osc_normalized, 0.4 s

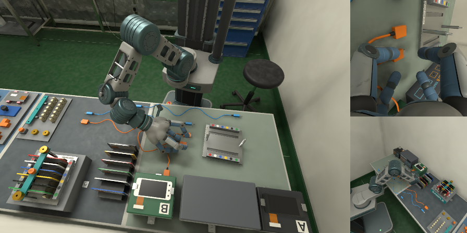R 543 140 46, -11 77 -63, 64 54 55, 52, tips 0 -36 158, 36 0 158, 0 36 157, -36 0 157. Base. Camera 822 217 689, -51 -18 -84, -34 94 0

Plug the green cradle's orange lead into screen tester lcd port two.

[-0.057, 0.040, -0.068, -0.002, 0.005, -0.006, 0.34, 0.000, 0.000, 0.000, 0.000, 0.000, 0.000, 0.000, 0.000, 0.000, 0.000, 0.000, 0.000, 0.000, 0.000, 0.000]
